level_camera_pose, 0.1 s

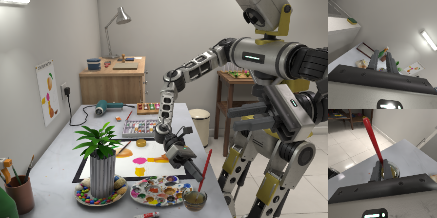R 114 486 708, 57 42 -71, -54 -47 -70, 8. L 140 186 462, -99 10 -13, -16 -47 87, 22. Base. Camera 572, 0 34 94, 100 0 0
R528621427557542429446453430008 L535546366401510487484453587022 B500500500

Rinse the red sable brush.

R525621428557542429447453430000 L535546365
